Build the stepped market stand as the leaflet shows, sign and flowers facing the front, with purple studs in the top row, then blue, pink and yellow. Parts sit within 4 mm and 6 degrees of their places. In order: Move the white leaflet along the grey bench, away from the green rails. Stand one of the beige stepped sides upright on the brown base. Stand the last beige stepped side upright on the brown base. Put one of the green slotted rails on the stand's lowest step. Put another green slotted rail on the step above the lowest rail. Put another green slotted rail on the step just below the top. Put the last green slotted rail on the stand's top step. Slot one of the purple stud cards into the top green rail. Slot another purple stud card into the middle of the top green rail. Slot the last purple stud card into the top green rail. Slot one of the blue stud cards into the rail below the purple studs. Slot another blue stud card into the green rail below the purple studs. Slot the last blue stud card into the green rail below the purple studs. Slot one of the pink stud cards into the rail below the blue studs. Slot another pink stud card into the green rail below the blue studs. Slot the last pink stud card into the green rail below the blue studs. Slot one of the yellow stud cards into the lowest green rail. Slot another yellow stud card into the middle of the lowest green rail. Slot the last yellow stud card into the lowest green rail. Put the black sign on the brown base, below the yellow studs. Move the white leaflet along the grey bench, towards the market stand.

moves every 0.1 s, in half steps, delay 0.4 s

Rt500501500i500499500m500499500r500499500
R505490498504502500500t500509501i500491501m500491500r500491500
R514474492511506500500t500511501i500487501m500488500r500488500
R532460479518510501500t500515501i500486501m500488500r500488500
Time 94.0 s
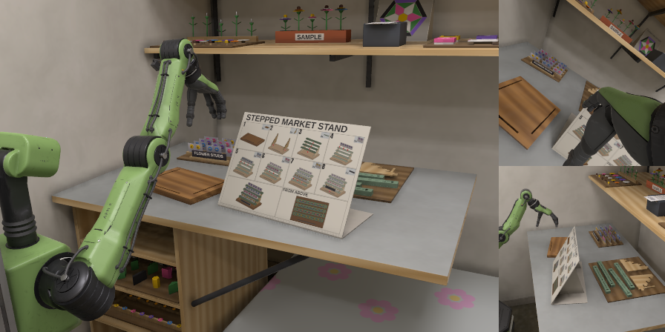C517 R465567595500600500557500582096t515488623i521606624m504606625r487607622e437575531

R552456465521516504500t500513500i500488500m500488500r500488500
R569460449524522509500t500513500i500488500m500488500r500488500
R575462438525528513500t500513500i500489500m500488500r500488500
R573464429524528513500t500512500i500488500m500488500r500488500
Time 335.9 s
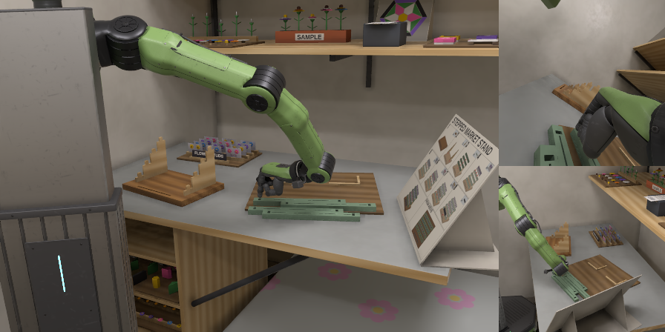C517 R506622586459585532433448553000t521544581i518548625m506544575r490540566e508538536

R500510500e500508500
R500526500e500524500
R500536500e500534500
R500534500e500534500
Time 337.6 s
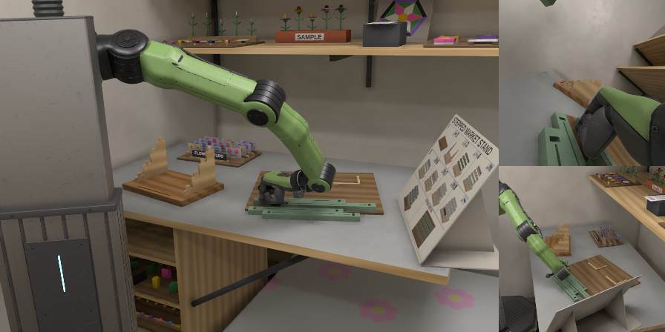C517 R507630589459585533434447554000t521544581i518548625m506544575r490540566e508547537

R507500534498508499500
R506500527501508498500
R505500519501506498500
R503500512500504500500
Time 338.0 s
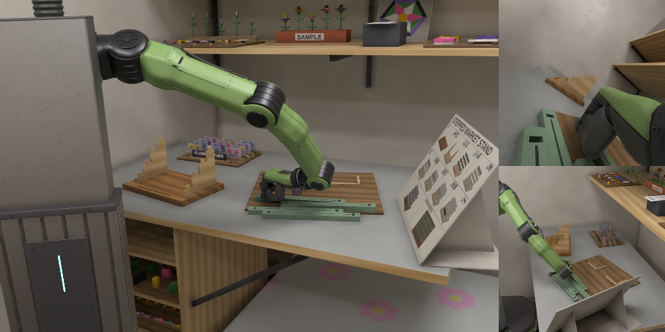C517 R508630595461585535437447557000t521544581i518548625m506544575r490540566e508548539

R501498507
R499500502
R499500497
hold
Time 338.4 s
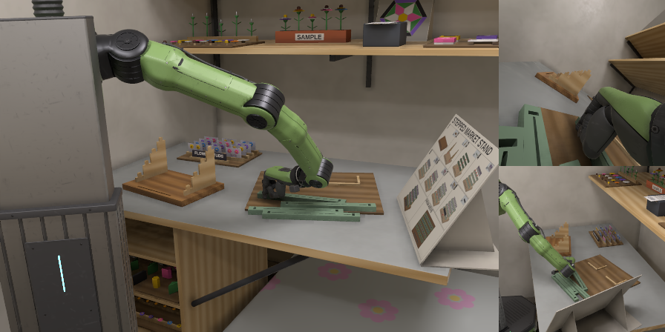C517 R510630602464585537440448560000t521544581i518548625m506544575r490540566e508549541

R499500497
hold
hold
hold
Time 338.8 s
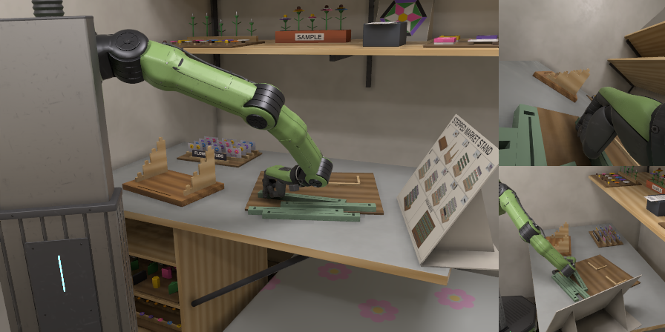C517 R510630602464585537440448561000t521544581i518548625m506544575r490540566e508549541

R500488500e500488500
R500474500e500472500
R498464499e500462500
R496466498e500464500
R498478499e500478500
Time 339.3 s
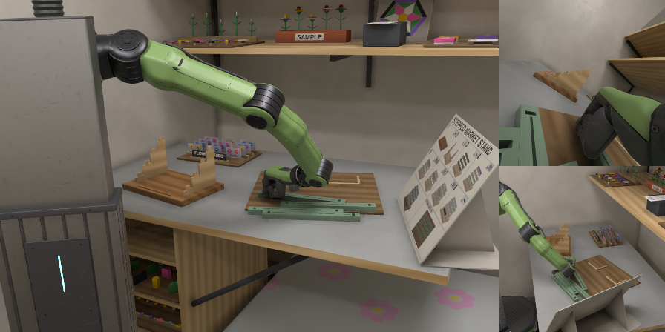C517 R510630602464585537440448561000t521544581i518548625m506544575r490540566e508549541

hold
hold
hold
hold
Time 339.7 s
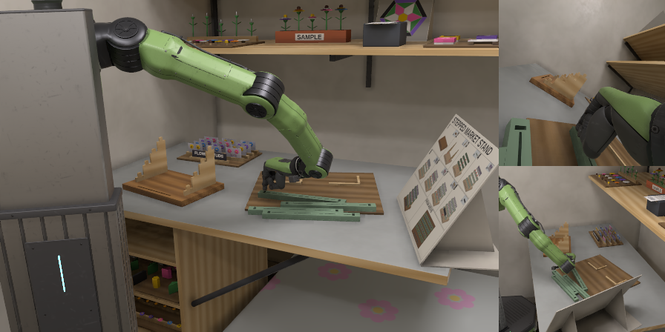C517 R510622602464585537440448561000t521544581i518548625m506544575r490540566e507543541

R513482499497500503500
R533468499492500508500
R559472495485512504500
R578484491478524501500
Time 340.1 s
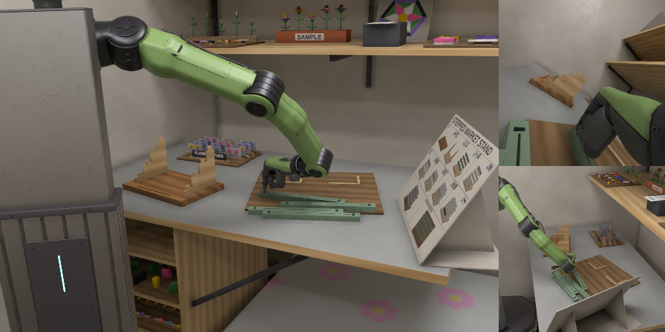C517 R510622602464585537440448561000t521544581i518548625m506544575r490540566e507542541

R593490482473532497500
R599496473470538493500
R600498465471542492500
R599500458472542490500
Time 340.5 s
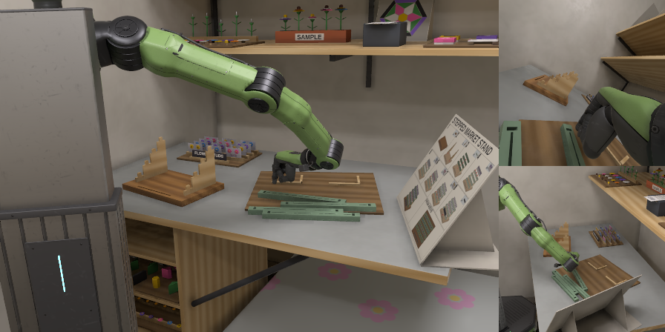C517 R519617601463587532446452569000t521544581i518548625m506544575r490540566e508540543

R594502449473542488500
R591504442473542486500
R586508433474544484500
R578512427476542485500
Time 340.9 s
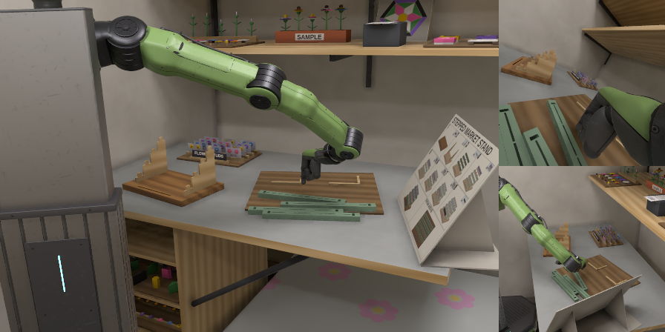C517 R541616594475594521467471590000t521544581i518548625m506544575r490540566e509538545

R558520436482534486500
R539526451487526485500
R522526470491516490500
R508520486496508494500
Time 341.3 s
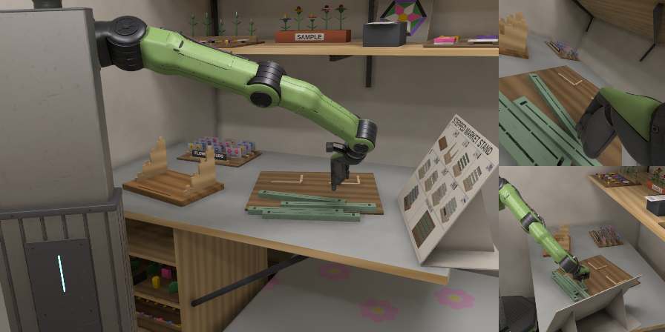C517 R561618580489599508497492600000t521544581i518548625m506544575r490540566e510537544

R502512495
R501504498499500497500
R500500500
hold
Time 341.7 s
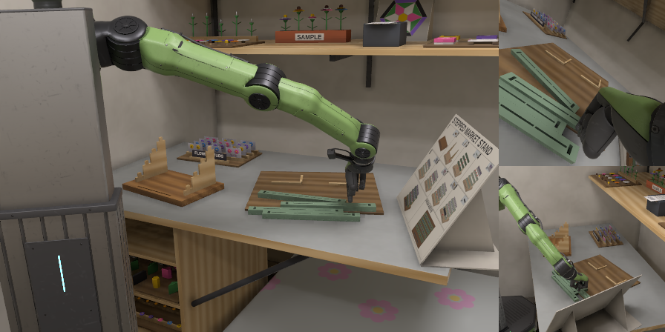C517 R569623571498600500513500599000t521544581i518548625m506544575r490540566e509538540

hold
hold
R499500502
hold
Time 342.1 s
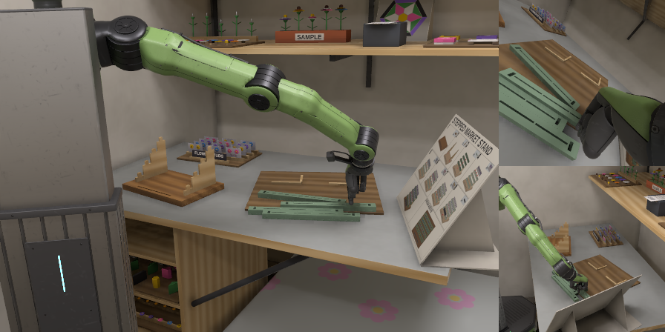C517 R569624570499600500514500599000t521544581i518548625m506544575r490540566e509538540

hold
hold
R503496497
R508496492501502498500
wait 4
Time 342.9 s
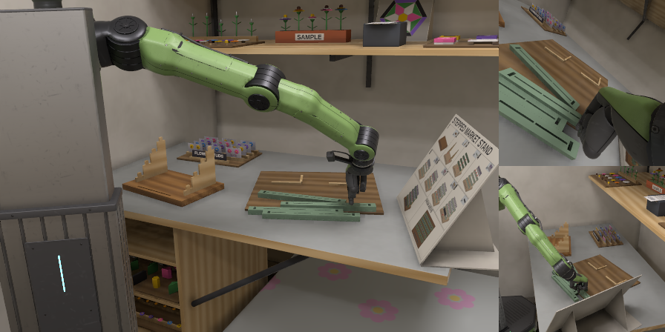C517 R570623570499600500514500599000t521544581i518548625m506544575r490540566e509538540

hold
R500508500e500510500
R500524500e500524500
R500534500e500534500
R500532500e500532500
R500518500e500520500
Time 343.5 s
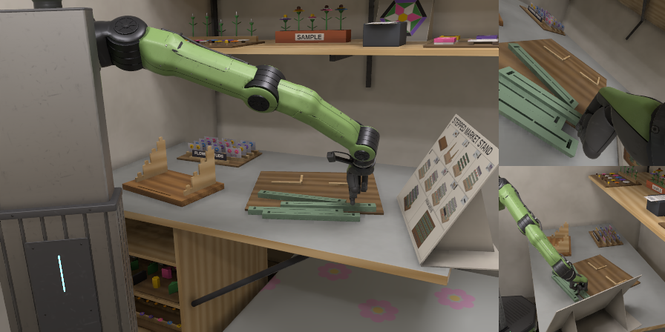C517 R570624569500600500515500599000t521544581i518548625m506544575r490540566e509539540

hold
hold
hold
hold
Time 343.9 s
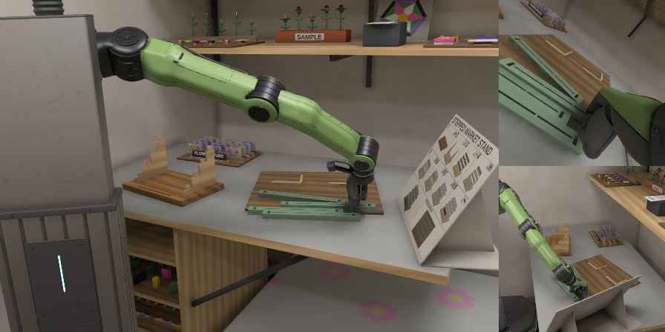C517 R570630569500600500515500599000t521544581i518548625m506544575r490540566e509545540

R497502492500498500500
R496500483500496500500
R494498478500496500500
R493500475500496500500
R493500471500494500500
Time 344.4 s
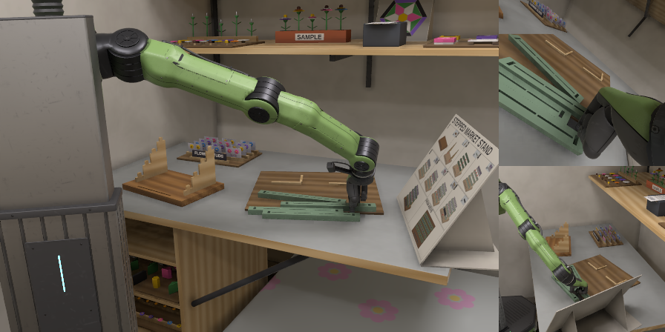C517 R570630569500600500515500599000t521544581i518548625m506544575r490540566e509546540

R491500470500494500500
R492500468499496502500
R492498468499496502500
R494498473500496500500
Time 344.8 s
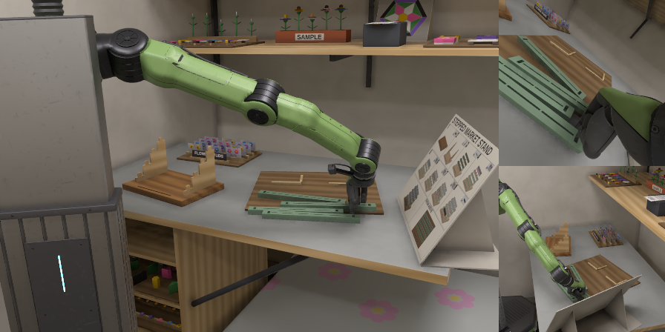C517 R569630565499600500512500599000t521544581i518548625m506544575r490540566e508547538

R495500481
R496500489500498500500
hold
R499500502
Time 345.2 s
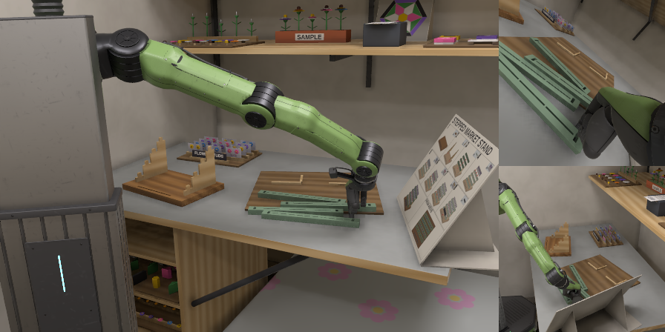C517 R568630558499600500508500600000t521544581i518548625m506544575r490540566e507548536

R500500504
hold
hold
hold
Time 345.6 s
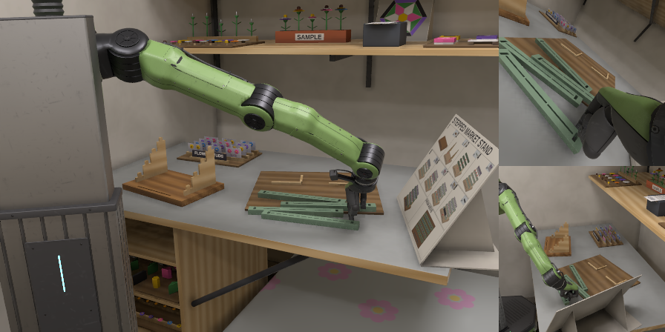C517 R567631555499600500506500600000t521544581i518548625m506544575r490540566e507549535

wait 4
R500494500
R500482500e500484500
R500468500e500468500
R497462501e500462500
R497470501e500470500
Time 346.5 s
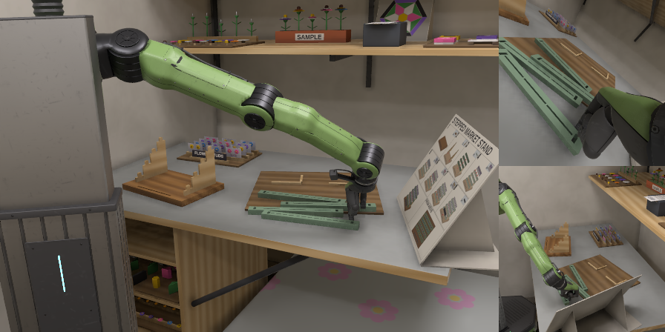C517 R567631556499600500506500600000t521544581i518548625m506544575r490540566e507549535

Re498486499
hold
hold
hold
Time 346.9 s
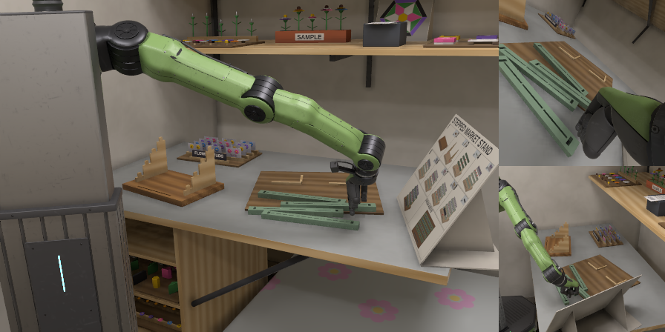C517 R567625556499600500506500600000t521544581i518548625m506544575r490540566e507543536

hold
R495484515500496504500
R489472535500490509500
R476472559501482512500
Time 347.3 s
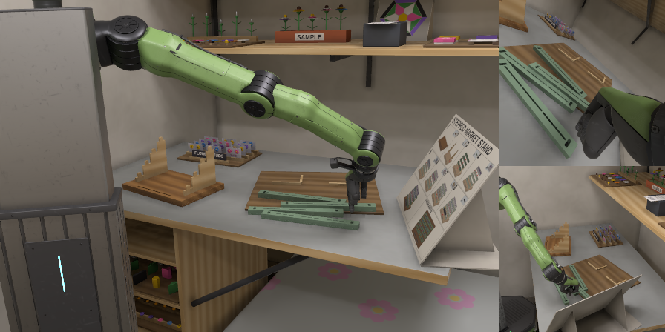C517 R567623556499600500506500600000t521544581i518548625m506544575r490540566e507541536

R463480580503480514500
R450486594502478516500
R441492601504476515500
R437494604508478512500
